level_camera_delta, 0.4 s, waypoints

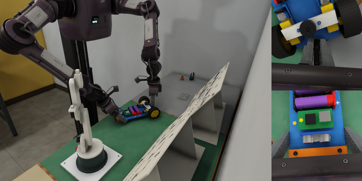R -78 524 743, 58 78 24, 38 0 -93, 99. L 96 492 813, 1 100 0, 6 0 100, 11. Base. Camera 546, 0 45 89, 100 0 0

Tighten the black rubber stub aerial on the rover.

R500500500500500500486 L500500500500501500515 B500500500
